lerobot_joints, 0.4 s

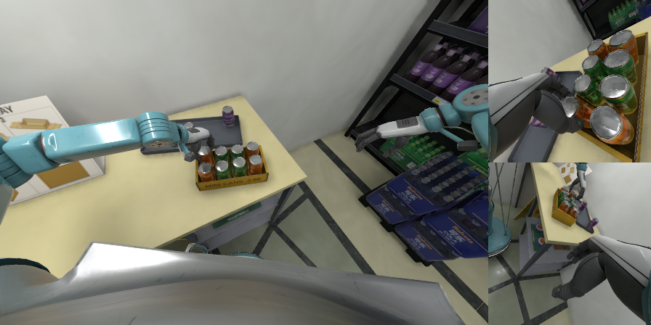R joints 54 53 -37 67 97 -87 -73, 499 -386 993, 0 0 -100, 24 97 0, 67, tips 15 6 125, 21 88 126, 4 88 125. L joints 66 56 -82 118 41 -57 49, 464 187 952, 0 0 -100, -92 39 0, 45, tips 15 -16 124, 21 -77 125, 5 -77 125. Torso joints 375. Base. Camera 118 7 1419, 56 6 -83, 10 -99 0
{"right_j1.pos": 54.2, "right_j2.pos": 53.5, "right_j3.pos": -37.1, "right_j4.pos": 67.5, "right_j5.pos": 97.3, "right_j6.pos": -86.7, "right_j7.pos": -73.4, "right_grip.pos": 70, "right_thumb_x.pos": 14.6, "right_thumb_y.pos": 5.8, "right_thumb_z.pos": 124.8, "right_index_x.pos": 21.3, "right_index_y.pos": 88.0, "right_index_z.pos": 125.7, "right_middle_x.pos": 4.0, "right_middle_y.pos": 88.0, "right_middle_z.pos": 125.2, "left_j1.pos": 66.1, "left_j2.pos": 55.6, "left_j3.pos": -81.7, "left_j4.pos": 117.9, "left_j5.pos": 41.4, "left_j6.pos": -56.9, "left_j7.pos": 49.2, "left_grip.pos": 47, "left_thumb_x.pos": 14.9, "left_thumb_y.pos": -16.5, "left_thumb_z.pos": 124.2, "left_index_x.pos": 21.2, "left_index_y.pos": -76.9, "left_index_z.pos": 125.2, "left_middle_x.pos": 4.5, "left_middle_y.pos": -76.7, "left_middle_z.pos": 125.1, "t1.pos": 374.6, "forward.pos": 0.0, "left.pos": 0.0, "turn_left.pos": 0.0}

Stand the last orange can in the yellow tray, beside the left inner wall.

{"right_j1.pos": 54.2, "right_j2.pos": 53.5, "right_j3.pos": -37.1, "right_j4.pos": 67.5, "right_j5.pos": 97.3, "right_j6.pos": -86.7, "right_j7.pos": -73.4, "right_grip.pos": 70, "right_thumb_x.pos": 14.7, "right_thumb_y.pos": 5.9, "right_thumb_z.pos": 124.8, "right_index_x.pos": 21.3, "right_index_y.pos": 88.2, "right_index_z.pos": 125.7, "right_middle_x.pos": 4.1, "right_middle_y.pos": 88.4, "right_middle_z.pos": 125.2, "left_j1.pos": 64.5, "left_j2.pos": 55.0, "left_j3.pos": -82.1, "left_j4.pos": 116.7, "left_j5.pos": 39.4, "left_j6.pos": -55.6, "left_j7.pos": 49.6, "left_grip.pos": 48, "left_thumb_x.pos": 14.9, "left_thumb_y.pos": -15.0, "left_thumb_z.pos": 124.2, "left_index_x.pos": 21.1, "left_index_y.pos": -78.5, "left_index_z.pos": 125.1, "left_middle_x.pos": 4.4, "left_middle_y.pos": -78.2, "left_middle_z.pos": 125.1, "t1.pos": 374.7, "forward.pos": -0.2, "left.pos": 0.2, "turn_left.pos": 0.0}
